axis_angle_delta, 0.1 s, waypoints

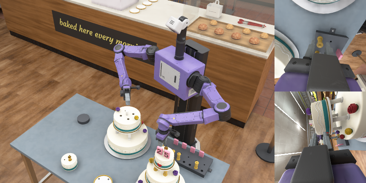R 461 -42 941, 52 85 0, 0 0 -100, 22. L 444 299 807, 0 0 -100, -95 -32 0, 36. Base. Camera 1330 1168 2202, -48 -62 -62, -79 61 1

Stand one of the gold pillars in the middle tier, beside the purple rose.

right position: 0.0 0.1 0.0; rotation: -0.97 0.03 -0.25 0.2
left position: 0.0 0.0 -1.2; rotation: 0.25 -0.96 -0.15 0.2
base: 0.0 0.0 0.0
